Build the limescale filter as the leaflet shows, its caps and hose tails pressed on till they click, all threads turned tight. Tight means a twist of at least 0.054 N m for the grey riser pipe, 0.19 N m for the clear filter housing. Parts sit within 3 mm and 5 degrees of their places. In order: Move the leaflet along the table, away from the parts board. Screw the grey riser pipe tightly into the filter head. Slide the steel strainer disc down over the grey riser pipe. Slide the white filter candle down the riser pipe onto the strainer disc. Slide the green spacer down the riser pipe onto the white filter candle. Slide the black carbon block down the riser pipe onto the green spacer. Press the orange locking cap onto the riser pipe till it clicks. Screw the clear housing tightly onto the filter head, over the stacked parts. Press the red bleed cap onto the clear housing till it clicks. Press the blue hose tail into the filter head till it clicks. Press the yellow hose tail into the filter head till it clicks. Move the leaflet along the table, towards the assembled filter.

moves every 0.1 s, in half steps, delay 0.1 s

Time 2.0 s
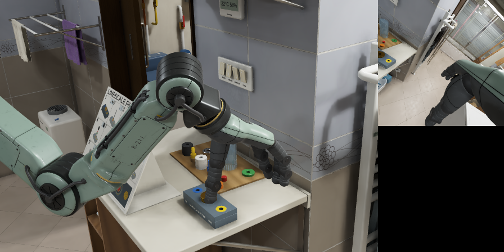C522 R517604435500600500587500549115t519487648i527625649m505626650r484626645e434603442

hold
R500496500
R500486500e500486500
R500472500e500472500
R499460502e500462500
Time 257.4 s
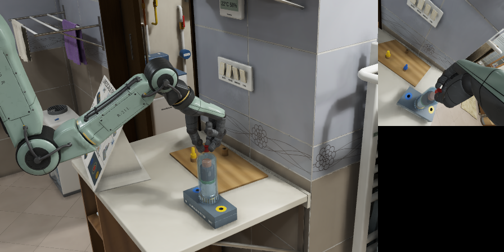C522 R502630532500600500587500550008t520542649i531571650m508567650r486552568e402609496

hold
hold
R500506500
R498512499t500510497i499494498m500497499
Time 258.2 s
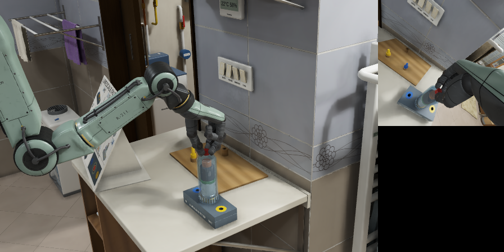C522 R502632532500600500587500550008t518542648i531570650m508568650r486552568e401609496

hold
hold
R500504500
R500506500
hold
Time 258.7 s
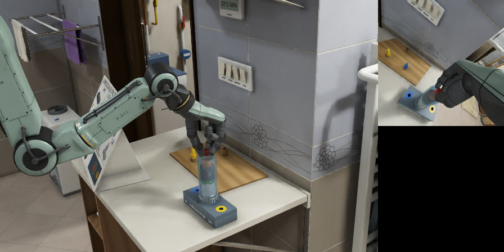C522 R502633532500600500587500550008t518542648i531570650m508568650r486552568e401609496

hold
Rt502507498i499495498
Rt501502499i500498499m500499499
Rt500499500i500501500m500501500
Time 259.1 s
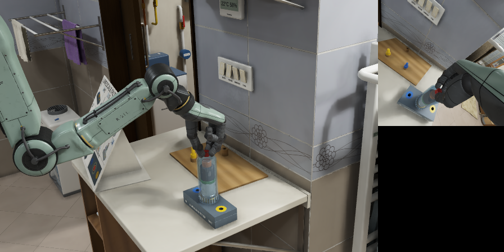C522 R502633532500600500587500550008t518542649i531570649m508568650r486552568e401609495

hold
Ri500501500m500501500
Rt500499500i500501500m500501500
Rt500497500i500504500m500504500
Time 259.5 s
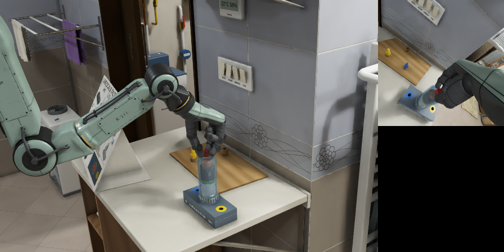C522 R502633532500600500587500550011t518540649i531572650m508569650r486552568e401609495

Rt500493500i500507500m500510500r500499503
Rt501491500i500510500m500512500r500499506
Rt501494500i500506500m500508500r500499506
Rr500499506
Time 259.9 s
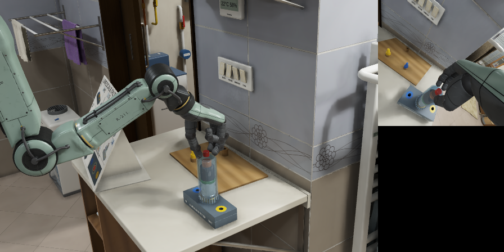C522 R502633532500600500587500550025t518534649i531578650m508578650r486551571e401609495

Rr500499505
Rr500498505
hold
hold
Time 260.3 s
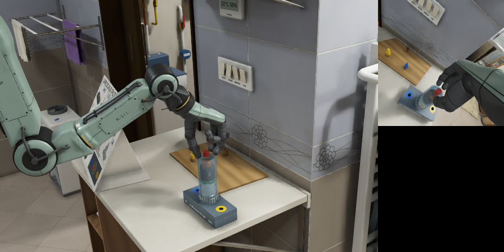C522 R502633532500600500587500550031t519531649i531581650m508581650r486549579e401609495

R502482501
R506468502
R519476508
R532492514
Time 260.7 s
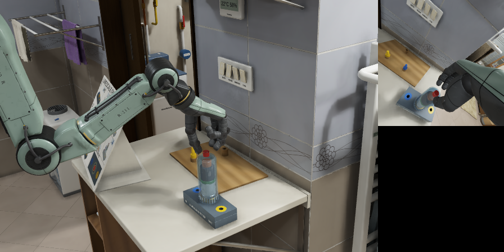C522 R503629532500600500587500550031t519531649i531581650m508581650r486548579e403609496

R532504514
R522512510
R511516505
R502520501
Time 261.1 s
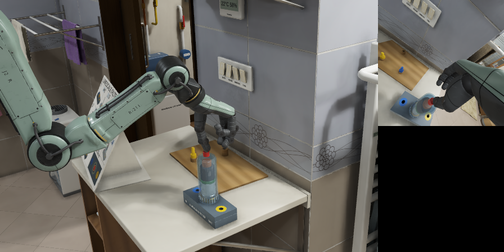C522 R509630534500600500587500550032t519530649i531581650m508581650r486548579e408608497

R500530500t501502500
R502538501t501502500
R502538501
Rt501503500
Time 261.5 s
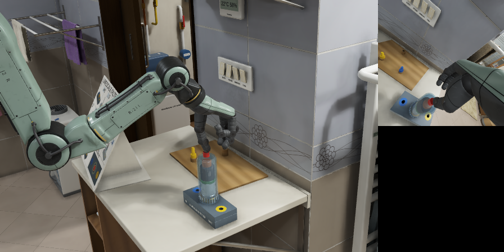C522 R509630534499600500587501550033t519530648i531581650m508581650r486548579e409607498

hold
R502536501
R502534501t501503501
R502516501t501504501
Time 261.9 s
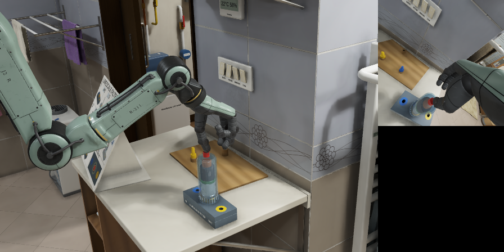C522 R509630534498600499587502550033t519530648i531581650m508581650r486548579e410607498

R498500499
R488494497
R475490491t501503500
R466494487t500499500
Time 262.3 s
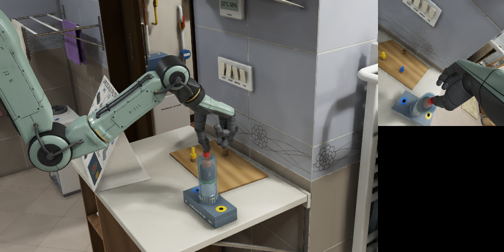C522 R508630534499600500587501550029t520533649i531581650m508581650r486548579e409608497

R466504487
R481518492t499498499
R497528498
R502522501
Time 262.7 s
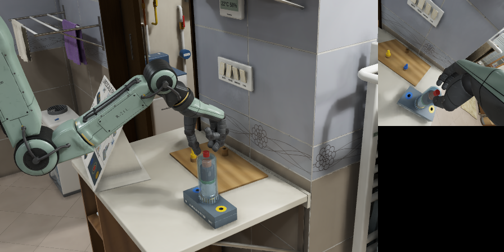C522 R502632532500600500587500550030t520532649i531581650m508581650r486548579e402609496

Rt500499500
hold
hold
hold
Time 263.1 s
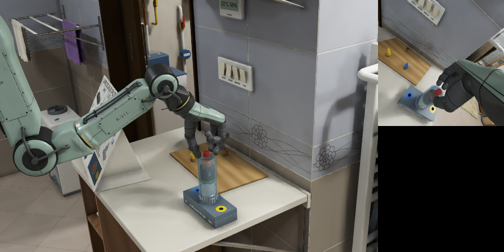C522 R502633532500600500587500550031t519531648i531581650m508581650r486548579e401609495

Rt500501500i499499500m500498499
Rt500504500i499496500m500494499
Rm500495500
Rt500504500i500496500m500496500
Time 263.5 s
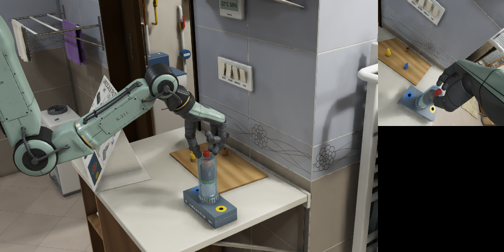C522 R502633532500600500587500550026t519533648i530579650m508578649r486548579e401609495

Rt500504500i500496500m500496500
Ri500496500m500495500
Rt500503500i500496500
Rt500504500i500496500m500495500
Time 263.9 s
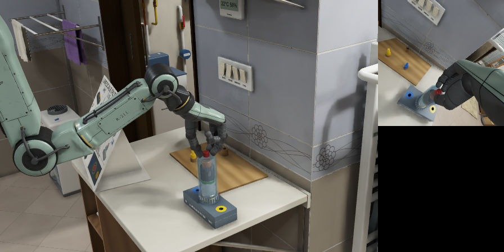C522 R502633532500600500587500550016t520538648i530574650m508572650r486548579e401609496

Ri500496500m500495500
Rt500504500i500496500m500495500
Rt500499500i500496500m500501500
Rt500502499i500499500m500498499
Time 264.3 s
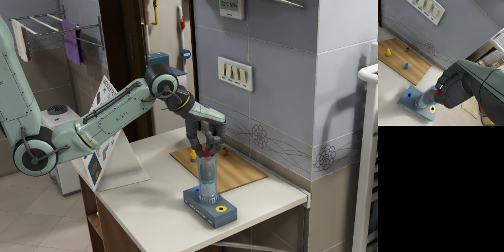C522 R502633532500600500587500550011t520540649i531570650m508569650r486548579e401609495

Rt500507498i500499499m500497498r500500498
Rr500500496
Ri499498499m500496499
Rr500500496
Rt501505499r500500497
